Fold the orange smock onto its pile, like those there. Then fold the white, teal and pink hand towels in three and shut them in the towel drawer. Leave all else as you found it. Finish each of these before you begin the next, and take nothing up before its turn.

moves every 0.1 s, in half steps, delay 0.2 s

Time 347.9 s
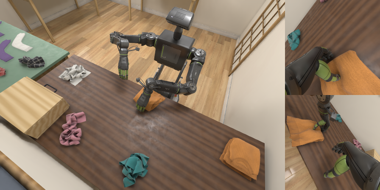C556 R479685427500600500501500400086t515497625i521597625m504597625r488598621l472597606e450665515 L512714374516597520561475575070t515495625i521411626m504411625r488411621l472409608e595678389

L507504507t500490500i500511500m500512500r500512500l500513500
L508500506t500491500i500512500m500511500r500510500l500510500
L508500506t500491500i500505500m500505500r500505500l500504500
L507500507t500491500i500506500m500505500r500505500l500504500
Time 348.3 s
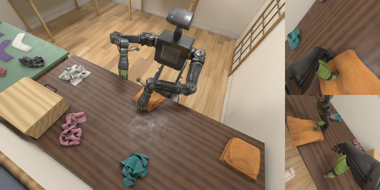C556 R479685427500600500501500400086t515497625i521597625m504597625r488598621l472597606e450665515 L513715375516597520561475575048t515485625i521422626m504423625r488424621l472423609e595679388

L507500507t500496500i500504500m500503500
L508500506t500492498i500506499m500503499r500506500l500506500
L508500506t502478494i500513497m500507498r500507500l500506500
L508500506t503472491i499516496m500509498l500506500
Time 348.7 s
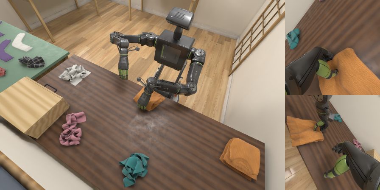C556 R479685427500600500501500400086t515497625i521597625m504597625r488598621l472597606e450665515 L514715377516597520561474575033t515477625i521430626m504430625r488430621l472428609e596680388

L507500507t501483495i499509498m500506499r500504500
L505500506t500497500i500503500r500504500l501504500
L505500503t500503502i500501501m500501501r500505500l501504500
Lt500505502i500500501l500504500
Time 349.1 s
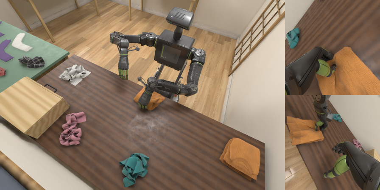C556 R479685427500600500501500400086t515497625i521597625m504597625r488598621l472597606e450665515 L515716378516597520561474575006t516459620i520440624m504437624r488436622l472434609e597680388

L503500502t499505502r500504500l500504500
Lm500502500r500504500l500503500
Lt499503501m500501500
Ll500502500
